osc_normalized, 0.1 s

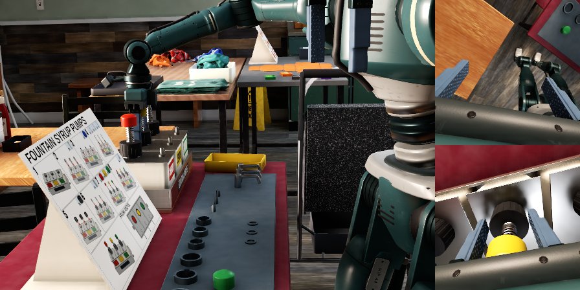R 441 -549 142, 2 0 -100, -35 -94 -1, 60. L 318 343 409, 0 0 -100, 0 -100 0, 110. Base. Camera 679 1117 499, -25 -94 -23, -96 26 -3

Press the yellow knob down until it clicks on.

[0.001, 0.001, -0.004, 0.000, 0.000, 0.000, -0.09, 0.000, 0.000, 0.000, 0.000, 0.000, 0.000, -1.00, 0.000, 0.000, 0.000]
